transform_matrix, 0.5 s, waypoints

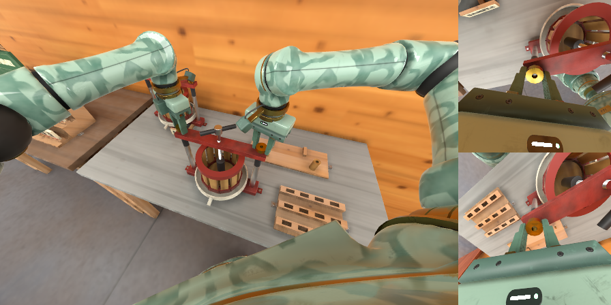R 376 -210 1053, 0 -1 -100, 83 56 0, 31. L 540 5 1053, 0 1 -100, -91 -42 0, 33. Base. Camera 129 -25 1392, 59 -20 -78, -32 -95 0
right matrix: -0.562 0.827 -0.001 0.376 0.827 0.562 -0.006 -0.210 -0.004 -0.004 -1.000 1.053; gripper: 0.031
left matrix: 0.420 -0.907 0.000 0.540 -0.907 -0.420 0.008 0.005 -0.007 -0.003 -1.000 1.053; gripper: 0.033
base: 0.000 0.000 0.000

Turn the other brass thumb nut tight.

right matrix: 0.569 0.823 0.000 0.375 0.823 -0.569 -0.001 -0.207 -0.001 0.001 -1.000 1.052; gripper: 0.000
left matrix: -0.691 -0.723 -0.002 0.540 -0.723 0.691 0.001 0.003 0.001 0.002 -1.000 1.052; gripper: 0.023
base: 0.000 0.000 0.001
